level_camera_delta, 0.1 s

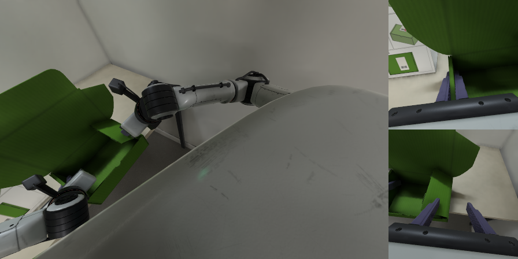R -220 383 277, -59 74 33, 48 -1 88, 79. L -439 478 96, -70 61 37, 47 -1 88, 9. Base. Head -37 57. Camera 1312, 0 84 55, 100 0 0

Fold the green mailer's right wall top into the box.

R475527503501500503501 L502500501500501500498 B500500500
